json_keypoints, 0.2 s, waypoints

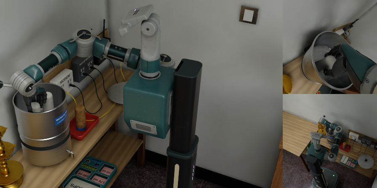R 539 86 278, -1 0 -100, 31 -95 0, 53, tips 13 13 124, 21 81 126, 3 82 126, -12 76 122, -28 77 110. Base. Camera -392 1258 1331, 29 -77 -56, -93 -36 1
{"arm": {"points": [540.1, 85.8, 397.8, 527.8, 120.0, 277.8, 550.6, 51.0, 277.8], "thumb": [13.4, 13.5, 123.9], "index": [21.3, 80.7, 125.7], "middle": [3.2, 81.5, 125.8], "ring": [-12.4, 75.6, 121.9], "little": [-27.8, 77.2, 109.6]}, "base": [0.0, 0.0, 0.000]}

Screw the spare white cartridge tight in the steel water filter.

{"arm": {"points": [539.5, 86.4, 398.4, 512.1, 113.3, 278.6, 565.6, 60.3, 278.2], "thumb": [14.4, 11.3, 124.9], "index": [21.2, 82.1, 125.7], "middle": [4.2, 81.8, 125.8], "ring": [-12.4, 82.2, 121.8], "little": [-27.8, 84.2, 109.6]}, "base": [-0.2, 0.0, 0.000]}
